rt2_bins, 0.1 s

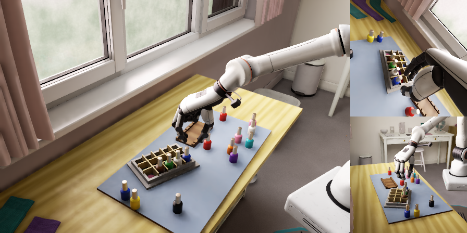R 485 361 125, 0 1 -100, 66 75 1, 34, tips 21 39 177, 33 94 178, 9 94 177, -14 58 91, -30 56 84. Camera -210 923 782, 69 -48 -54, -55 -83 3

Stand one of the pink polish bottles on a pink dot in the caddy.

0 128 109 128 128 128 129 192 128 128 128 128 128 128 128 128 128 128 128 129 128 128 128
